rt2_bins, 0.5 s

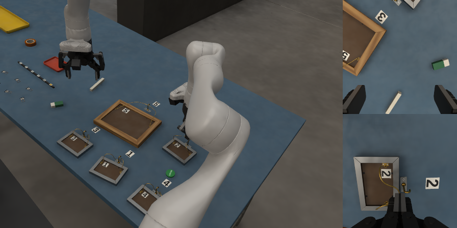R 633 -50 69, 0 0 -100, 100 6 0, 0. L 479 324 164, 0 0 -100, -74 68 0, 85. Camera 22 -445 807, 58 46 -67, 69 -72 11

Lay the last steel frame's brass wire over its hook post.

0 152 129 110 127 137 127 254 128 128 128 128 128 128 0
